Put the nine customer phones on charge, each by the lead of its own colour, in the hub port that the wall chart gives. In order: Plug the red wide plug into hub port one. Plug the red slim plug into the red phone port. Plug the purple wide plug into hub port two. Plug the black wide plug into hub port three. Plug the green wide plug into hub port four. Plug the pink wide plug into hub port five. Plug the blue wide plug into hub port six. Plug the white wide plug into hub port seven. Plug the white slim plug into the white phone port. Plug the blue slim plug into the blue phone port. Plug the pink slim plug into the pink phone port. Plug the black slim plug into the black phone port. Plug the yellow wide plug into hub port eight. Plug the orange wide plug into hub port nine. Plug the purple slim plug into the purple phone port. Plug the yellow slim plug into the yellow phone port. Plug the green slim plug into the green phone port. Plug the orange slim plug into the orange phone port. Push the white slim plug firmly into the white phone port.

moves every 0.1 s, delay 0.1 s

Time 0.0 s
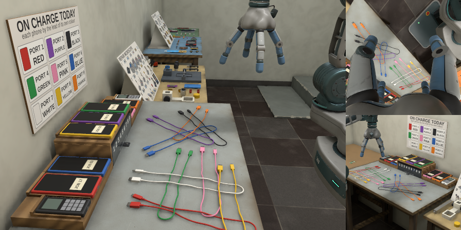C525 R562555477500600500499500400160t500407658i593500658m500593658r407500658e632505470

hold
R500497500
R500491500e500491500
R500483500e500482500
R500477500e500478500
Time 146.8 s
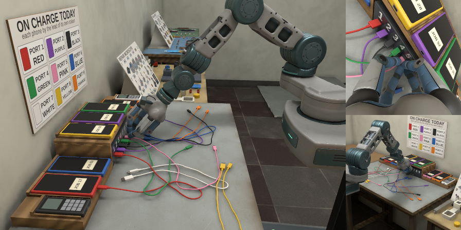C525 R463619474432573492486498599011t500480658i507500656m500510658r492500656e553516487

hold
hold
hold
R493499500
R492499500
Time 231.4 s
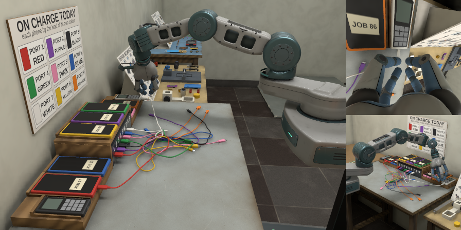C525 R470610558505590542568466565022t500479658i521500658m500520657r480500657e525531500

hold
hold
hold
hold
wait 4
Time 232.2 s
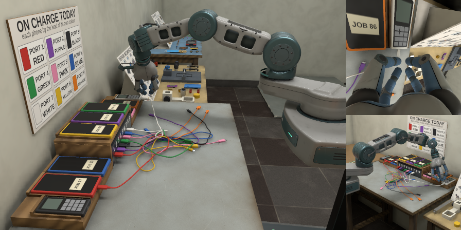C525 R470610558505590542568466565022t500479658i521500658m500520657r480500657e525531500

hold
hold
hold
hold
hold
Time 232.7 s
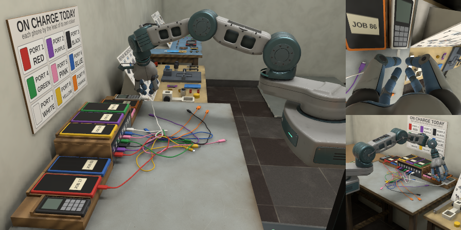C525 R470610558505590542568466565022t500479658i521500658m500520657r480500657e525531500

hold
hold
hold
hold
hold
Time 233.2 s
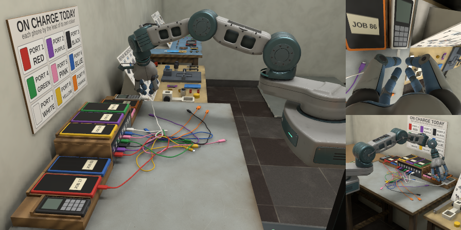C525 R470610558505590542568466565022t500479658i521500658m500520657r480500657e525531500

hold
hold
hold
hold
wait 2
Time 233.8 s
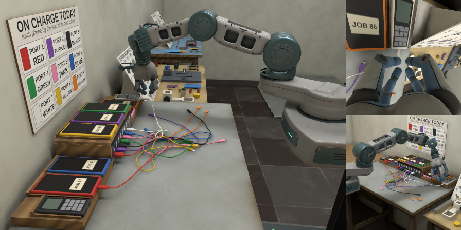C525 R470610558505590542568466565022t500479658i521500658m500520657r480500657e525531500

hold
hold
hold
hold
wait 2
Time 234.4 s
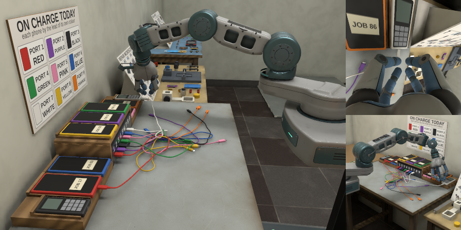C525 R470610558505590542568466565022t500479658i521500658m500520657r480500657e525531500

hold
hold
hold
hold
R509494490500496500500t500497500i503500500m500503500r496500500
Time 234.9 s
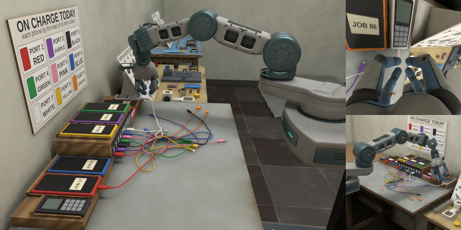C525 R470610558505590542568466565022t500479658i521500658m500520657r480500657e525531500

R519488479500491500500
R529484469500487501500r497500500e545458498
R530485462500484501500e549458493
R526490457499482501500e543463489
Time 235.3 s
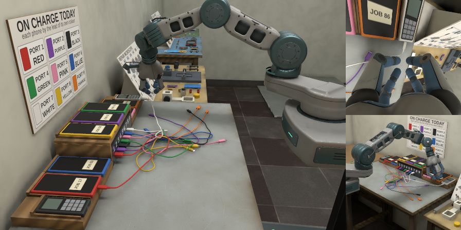C525 R476605550499590544560465572027t500477658i523500658m500523657r477500657e536519500

R519495455499482501500e536472487
R512501455499481501500e528480487
R507504456499481501500e521487488
R501509456499481501500
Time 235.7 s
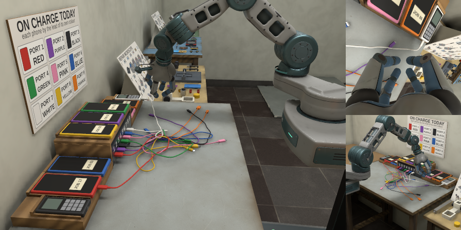C525 R485603531485590542539466586027t500477658i523500658m500523657r477500657e552506494

R496513457499481501500
R487519460499482501500
R481523464499483501500
R480523471499486500500
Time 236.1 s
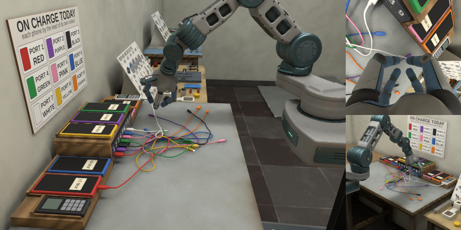C525 R482608513473590535514467594027t500477658i523500658m500523657r477500657e555505488

R483518478499490500500
R490510489499495501500
R497503496499498501500
hold
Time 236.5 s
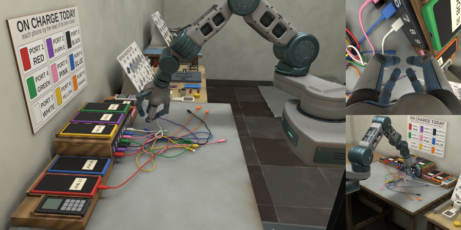C525 R475616503468590530499468595027t500477658i523500658m500523657r477500657e549510485

hold
hold
R500500501
hold
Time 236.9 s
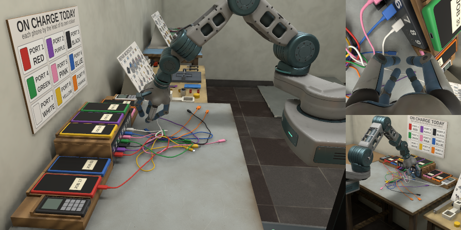C525 R475616503467590529499469595027t500477658i523500658m500523657r477500657e549510485

hold
hold
R495507494
R491514490500499500500
R490515490
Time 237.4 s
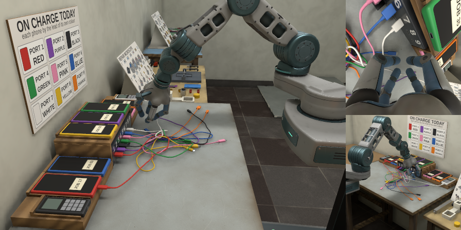C525 R475617502467590529499469595027t500477658i523500658m500523657r477500657e548511485

R493511493500499500500
R497508496
R498507498
R499507499
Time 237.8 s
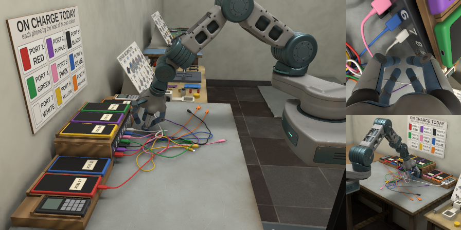C525 R471622499467590529498469595027t500477658i523500658m500523657r477500657e544514483

R500506500
hold
hold
hold
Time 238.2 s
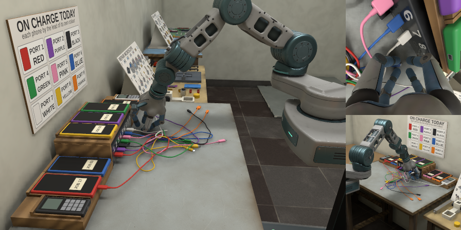C525 R471625499467590529498469595027t500477658i523500658m500523657r477500657e543516482

Rt500505500i494500500m500495500r505500500
R500501500
R500502500t500506500
Rt500506500i494500500m500495500r505500500
R500501500t500506500i494500500m500495500r505500500
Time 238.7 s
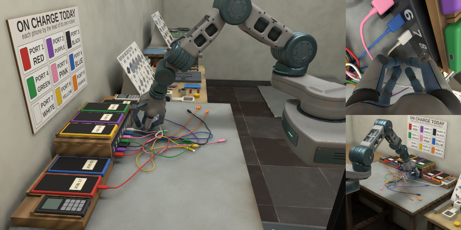C525 R471625499467590529498469595018t500481658i518500658m500519657r481500657e543516482

R500502500t500506500i494500500m500495500r505500500
Rt500507499i494500499m500495500r506500499
Rt500507499i494500499m500495500r507500499
R500502501t500508499i494500500m500495500r508500499
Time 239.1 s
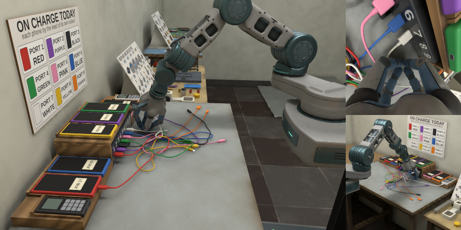C525 R471625499467590529498469595008t500486659i512500658m500514658r483500659e543516482

R500502501m500494499
Rt500502499i494500499m500493499r510500498
Rm500494499r511500497
R499502501t500509495i488500494m500491495r513500493
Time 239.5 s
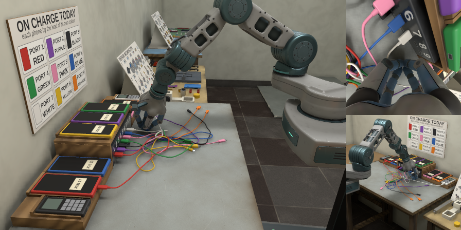C525 R471625499467590529498469595003t500489660i511500660m500511659r483500660e543516482

Rt500519489i474500483m500477484r527500483
Rt500529482i463500471m500465472r537500472
Rt500531480i460500468m500463470r541500469
R500501500
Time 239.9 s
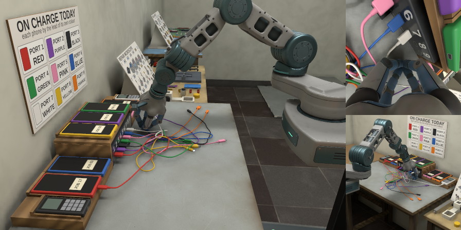C525 R471625499467590529498469595001t500489659i509500659m500508657r485500659e543516482

hold
hold
R500498500
R500495501
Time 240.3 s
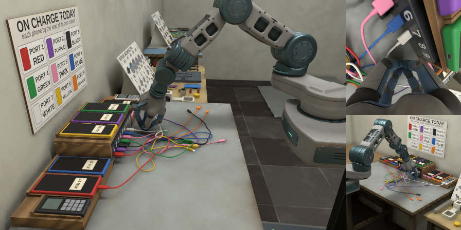C525 R471624499467590529498469595000t500489659i509500659m500508657r485500660e543516482

R500490501t500526482i464500472m500468475r539500471
R501485500500499500500t500521487i471500480m500475482r532500479
R505479497500496500500t500515491i479500487m500483489r524500486
R509473494500493500500t500515492
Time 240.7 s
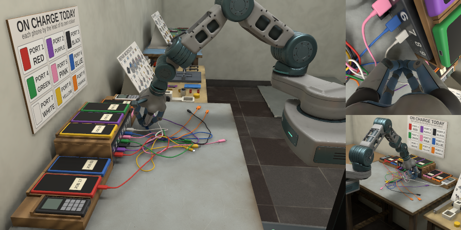C525 R471620499467590528497469595000t500491658i509500659m500508657r485500660e545513483

R512472488500488500500t500516491i477500486m500481488r526500485
R513475481500484499500
R511481477500482499500t500519489i473500483m500477485r529500482
R508487475500482499500t500522486i470500479m500473481r533500478
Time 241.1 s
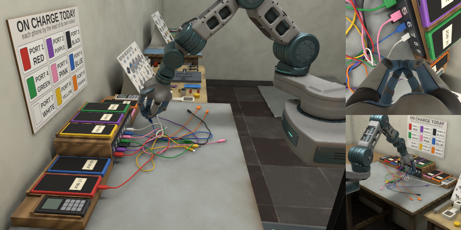C525 R476609494462590523481469593000t500491659i510500659m500509657r485500660e554504484

R507490474500482500500t500524485i466500476m500470478r536500475
R507491473499481500500t500526483i463500472m500467475r539500472
R508492472499481499500t500528481i461500469m500465472r542500468
R507493471499481499500
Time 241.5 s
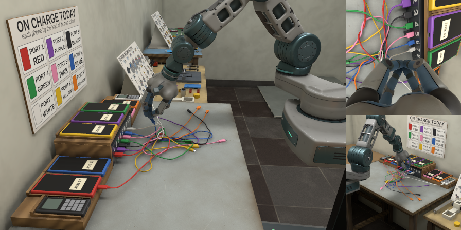C525 R479604482457590512457468584000t500491659i509500659m500508657r485500660e561499484

R506497469499481499500
R504500469500482500500t500527481i461500468r537500471
R504504467500482500500e500503495
R504506465500481500500e498504494
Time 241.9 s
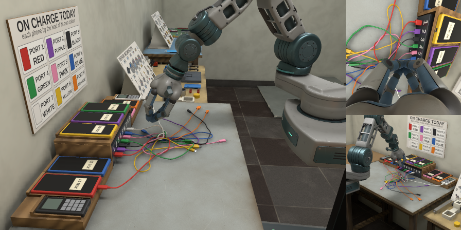C525 R482603469456590499435469569000t500492658i509500659m500508657r489500658e563497483

R504506465500481500500e496504494
R503506465499482500500e494504493
R503506467499483500500t500524483i464500472m500468475r533500474e493504493
R504505472500485500500t500519488i472500480m500476483r526500482e493504493
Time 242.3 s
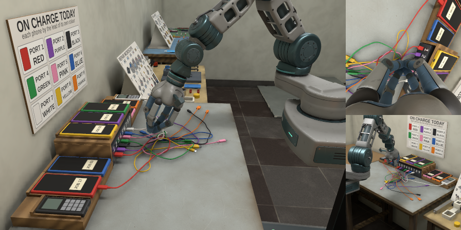C525 R483605453458590487418469548000t500492658i509500659m500508657r489500658e562499479

R502503483500491500500t500512492i480500487m500485489r517500488e496502496
R501501494t500506496i490500494m500494495r508500495e498502499
Rt500503498i494500497m500498498r504500497e500501501
hold
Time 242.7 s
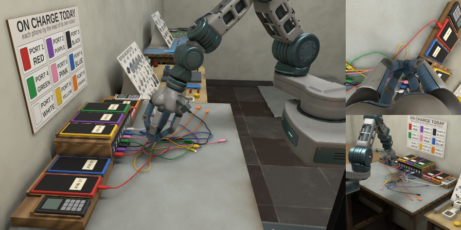C525 R484607445460590481412469536000t500491658i510500659m500509657r488500658e560500477

Ri494500496m500497498
Ri494500496r505500497
Rt500504497
R500501500
Ri494500497m500497498
Rt500503498
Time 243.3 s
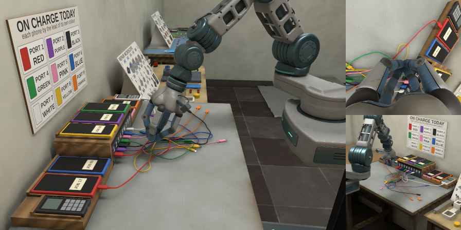C525 R484607445460590481412469536001t500490658i511500658m500510657r487500658e560500478

hold
Rt500501500i499500500m500501501r503500500
R499499505500502500500t500483500i516500500m500516501r488500500
R497496514500506501500t500482500i517500500m500517501r487500500
R495494524499511502500t500486499i514500499m500514500
R493493530499514502500t500495500m500506500r494500500
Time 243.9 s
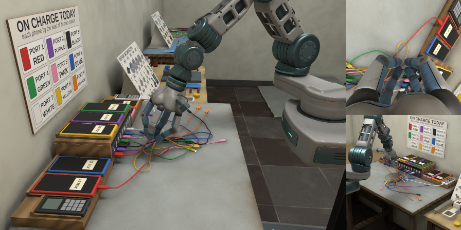C525 R483606448459590483414468540024t500478658i521500658m500521657r480500658e561500478

R492494534499516503500i501500499m500501500
R492497535499517503500t500501500m500499500
R492500536500518503500i499500500
R492503535500518503500t500502500i499500500r501500500
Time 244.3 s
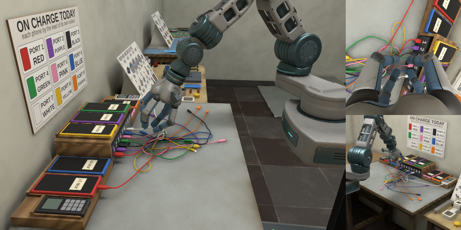C525 R480604462453588492427466559034t500473657i527500657m500526657r475500658e563499482

R492505535500517503500m500499500
R492506536500517503500i499500500
R491508536501518503500i499500500e494509504
R491510535501518503500t500501500i498500500m500499500e491511502
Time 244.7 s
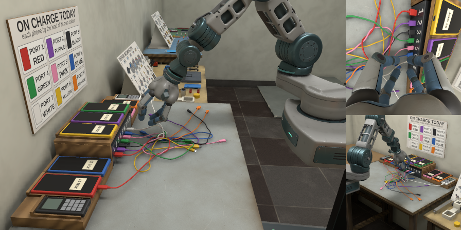C525 R477606478449586504446464576031t500475657i526500657m500525657r475500658e561500484

R492513534501517503500i499500500e488512502
R492516534501516503500e486513502
R493516530502514503500e486515501
R495514523502512502500
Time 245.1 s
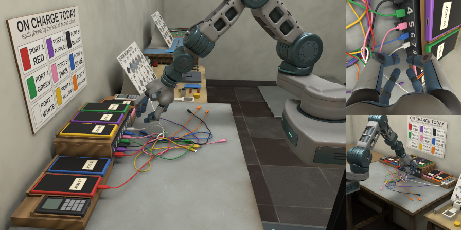C525 R473611494448583518469461587030t500476657i524500657m500525657r476500658e556505486

R497508515501508502500
R498504506
R499500501
hold
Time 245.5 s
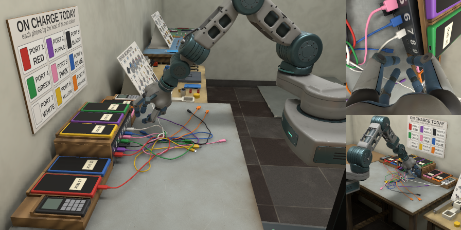C525 R471615501449582526480460589030t500476657i524500657m500524657r476500658e553509486

hold
hold
R496507491500497500500
R492514483500494500500
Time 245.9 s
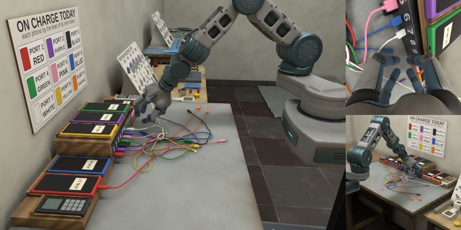C525 R471615501448582526480459589030t500476657i524500657m500524657r476500658e553509486

R492515482500493499500
R495511487500495500500
R497508492500497500500
R498508496
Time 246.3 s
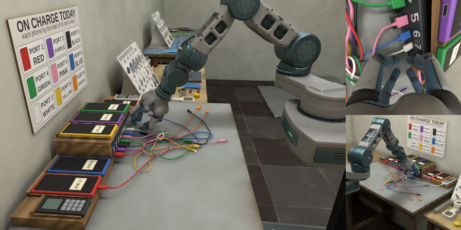C525 R468621494447582521472459587029t500476657i524500657m500524657r476500658e549513483

R499508499
R500506500
hold
hold
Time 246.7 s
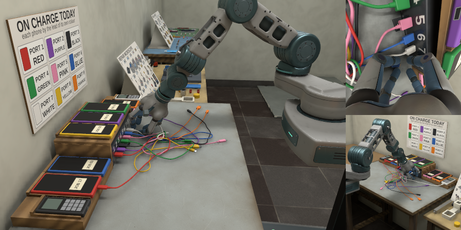C525 R468624493447582521472459587029t500476657i524500657m500524657r476500658e547515483

hold
Rt500504500i495500500m500495500r506500500
R500501500
Rt500505500i495500500r506500500
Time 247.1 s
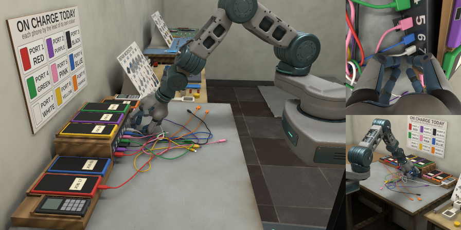C525 R468624493447582521471459587026t500478657i523500657m500523657r478500658e547515483

Rt500505500i495500500m500495500r506500500
Rt500505500i495500500m500495500r506500499
R500501500t500505500i495500500m500495500r506500499
Rt500505500i495500500m500495500r506500500
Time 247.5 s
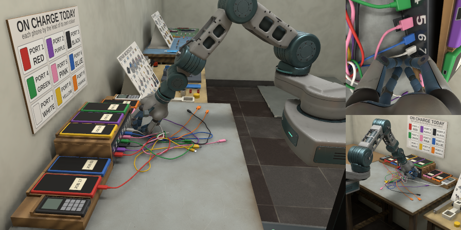C525 R468624493447582521471459587014t500484657i517500657m500517657r484500658e547515483

R500502500t500505500i495500500m500495500r501500500
Rt500505500i495500500m500495500
Rt500506500i495500500m500495500r500500499
Rt500507499i494500500m500495500
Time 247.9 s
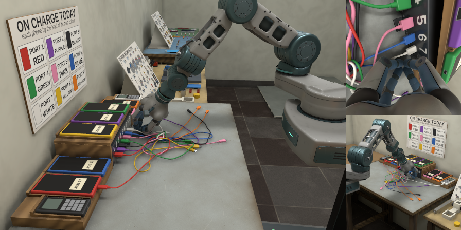C525 R468624493447582521472459587005t500488658i512500658m500512658r485500658e547515483

R500501500t500507499i493500499m500494499
Rt500508498i492500498m500493499
R500502501t500509498i491500498m500492498
Ri490500498m500491499
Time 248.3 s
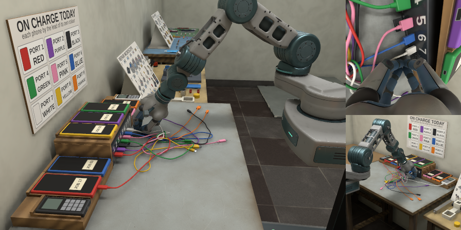C525 R468624493447582521471459587001t500490660i511500660m500510659r484500658e547515483

Rt500510495i486500493m500488494r510500496
R500502501500500500500t500521487i471500481m500473482r525500486
Rt500530480i458500468m500461469r538500475
Rt500532478i456500465m500459466r541500471
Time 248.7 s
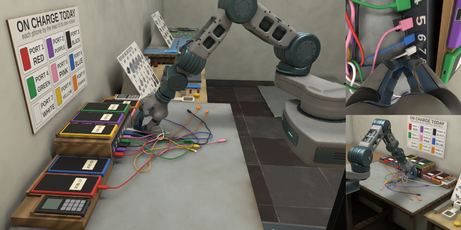C525 R468624493447582521471459587000t500491660i510500660m500508659r484500658e547515483

Rm500460467
Rr541500470
R500502501
hold
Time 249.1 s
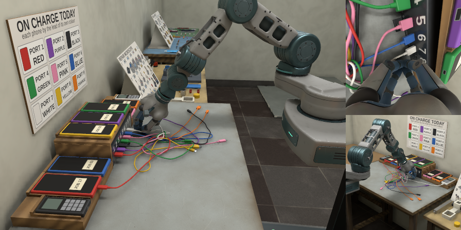C525 R468624493447582521471459587000t500492660i510500660m500506659r484500659e547515483

R501501504500501500500
R503498511500503500500
R504497518500505500500
R504498519500505500500
